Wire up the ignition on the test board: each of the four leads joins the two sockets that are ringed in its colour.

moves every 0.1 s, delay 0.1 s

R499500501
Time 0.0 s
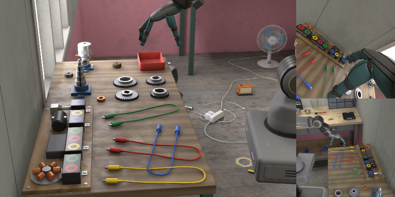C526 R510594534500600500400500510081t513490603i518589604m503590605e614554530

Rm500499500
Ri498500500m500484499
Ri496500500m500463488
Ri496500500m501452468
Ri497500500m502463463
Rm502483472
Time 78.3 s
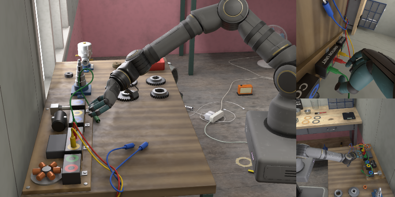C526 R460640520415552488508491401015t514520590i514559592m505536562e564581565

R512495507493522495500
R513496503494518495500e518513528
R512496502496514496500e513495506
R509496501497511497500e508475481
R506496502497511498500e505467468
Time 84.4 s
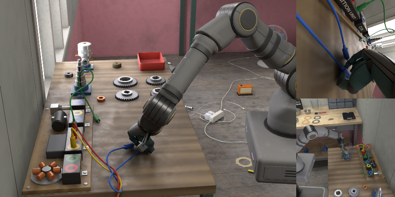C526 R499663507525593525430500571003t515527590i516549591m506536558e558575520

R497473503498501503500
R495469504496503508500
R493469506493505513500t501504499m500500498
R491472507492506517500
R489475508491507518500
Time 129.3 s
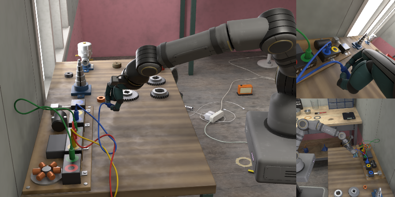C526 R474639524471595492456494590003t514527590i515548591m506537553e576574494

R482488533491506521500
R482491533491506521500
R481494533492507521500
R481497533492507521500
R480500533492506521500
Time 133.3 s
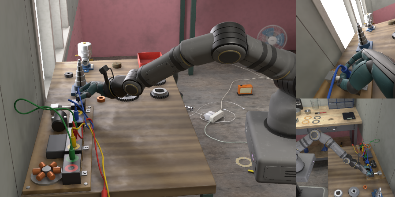C526 R444647558411540478483514597003t515527590i516547591m506538552e552587513

R500505499
R500507499
R499510500
R499512500
hold
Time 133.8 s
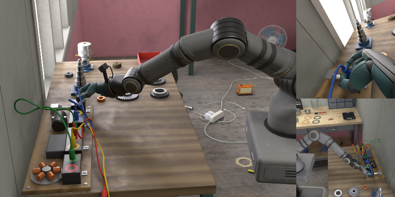C526 R444647558411540477483519597002t514528590i516547591m506538552e552586515

hold
R501505501500500500500t500514492i502488492
Rt500514492
Rt500515491i502487491
Rt501516490i503486490
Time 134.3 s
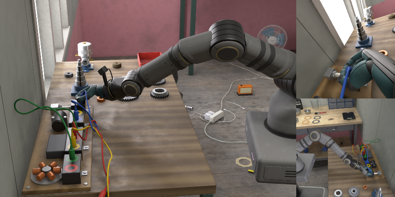C526 R444649558411540476483519597000t517533589i517541590m505538552e551587515

Rt501517490
hold
Rt501518489
hold
hold
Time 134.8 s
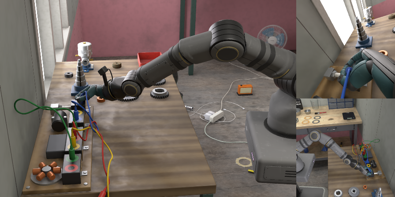C526 R444649558411540476483519597000t517533590i516540591m505538552e551587515

R502499501
R505496501
R510493502
R516490502i503486488
R521491501i504485487
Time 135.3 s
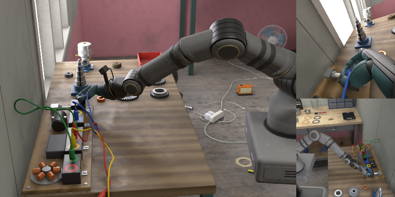C526 R445649558412540476483519597000t517534590i516541591m505538552e552585515

R524495500
R526499499500500499500e513484497
R527501499500500498500e513485496
R528503498500500497500e513486495
R527504498501500497500e513488496
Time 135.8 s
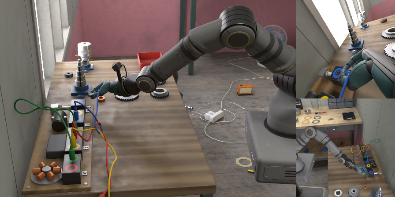C526 R456647558412541477483519597000t517534590i516541591m506538552e558578514

R527506497501500497500e512489496
R526507496501500497500e511491496
R526509496e510492495
R525510496500500497500e509494495
R523512495500500497500
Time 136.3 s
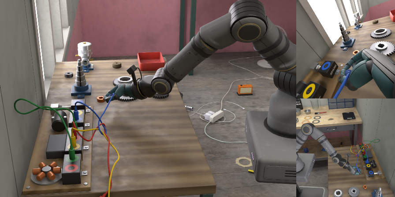C526 R468649556414545477484518597000t517534590i516541591m506538552e563573512

R522514495500500497500
R519517496501500497500
R516518496
R511516497
R506510498
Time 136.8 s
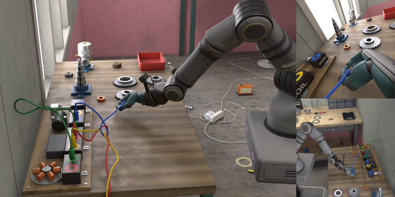C526 R477656554415548478485518597000t517534590i516541591m506538552e565572510

hold
hold
Ri504485488
Rt500512492i503489491m500500499
Rt500507495i502494495m500501498
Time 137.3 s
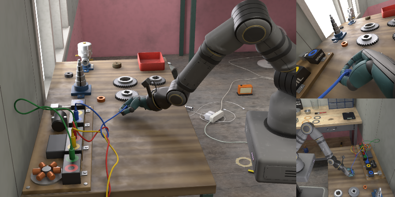C526 R478659553416549478485518597000t517534590i516541591m506538552e564573509

Rt499502498i501498498
Rt499501498i501499498m500499500
Ri501500499m500499502
Rt499501499m500499504
Rm500499504
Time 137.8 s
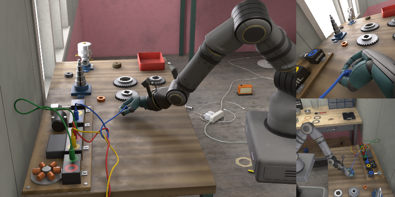C526 R478659553416549478485518597000t516532590i517542590m506538551e564573509

hold
Rt500507496i500494496m500499503
Rt502514491i502489491
Rt502517488i502487489m500500501
Rt502516489i503488490m500500499
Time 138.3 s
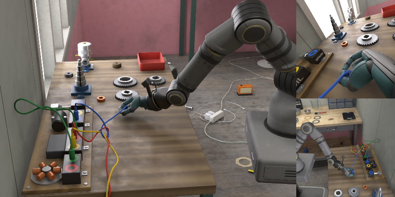C526 R478659553416549478485518597000t516532590i517541590m506537554e564573509

Rt501510493i502492493m500501498
Rt500506497i501496497
Rt500501499i501500499m500501498
Rt499500499i500501500m500499500
Rm500499502
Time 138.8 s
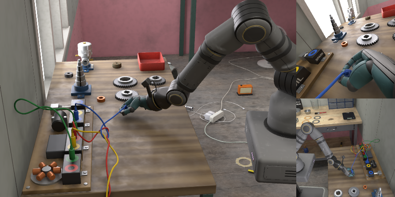C526 R478659553416549478485518597000t516533589i516541590m505539552e564573509

hold
Rt500502499i501498499m500499503
Rt501509495i502492495m500499504
Rt502516490i503487490m500499502
Rt502516489i503488490m500500501
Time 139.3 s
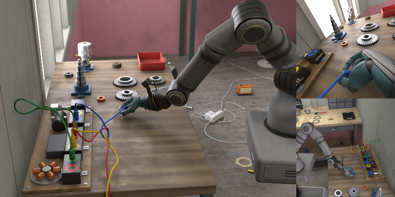C526 R478659553416549478485518597000t515532589i517541589m505538553e564573509

Rm500501500
Rt501512492i503491492m500501498
Rt501507495i502495495
Rt500502498i501499498m500501498
Rt499500499i500501500m500500499
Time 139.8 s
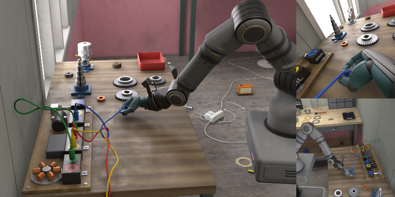C526 R478659553416549478485518597000t516533589i517541589m505539552e564573509

Rt499500500m500499501
Ri500501501m500498503
hold
Rt500502499i501499499m500499503
Rt501510495i502492495m500499503
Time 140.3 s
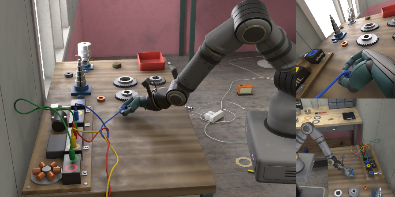C526 R478659553416549478485518597000t515531589i517543590m505538552e564573509

Rt503517490i503486490m500500502
Rt502516489m500500501
Rt502515491i503488491m500501500
Rt501511493i503491493m500500499
Rt500506496i501496496
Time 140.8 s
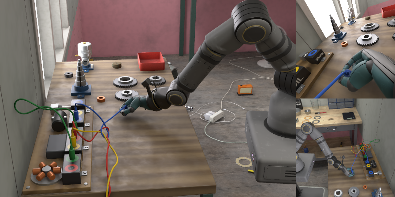C526 R478659553416549478485518597000t516533589i517541590m505538553e564573509

Rt499493501i499512501m500499504
Rt497480502i497526502m500497507
Rt497476502i497528503m500499509
Rt497480500i497519501m500500507
Rt499490499i499507500m500501505
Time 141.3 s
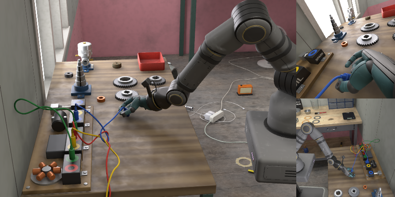C526 R478659553416549478485518597019t513517591i514562592m505536558e564573509

Rt500498499m500500502
Rt501502500i500499500
hold
hold
Ri500499500
